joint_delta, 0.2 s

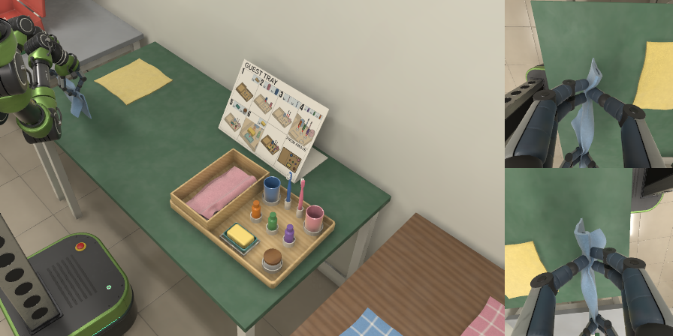R joints -65 24 85 -35 -89 -121, 377 255 176, 0 1 -100, -100 0 0, 1, tips 0 -9 142, 12 9 145, -12 10 145. L joints 42 -9 127 26 -86 144, 377 425 177, 1 0 -100, 100 0 1, 0, tips 0 7 143, 12 -9 146, -12 -9 145. Torso joints 687. Base. Camera -57 -1333 1312, 44 53 -72, 77 -64 0

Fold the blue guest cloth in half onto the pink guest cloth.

R500501502500497498499t500509496i500492497m500493497 L500502502500496502501t500490496i500510496m500510496 B500500500
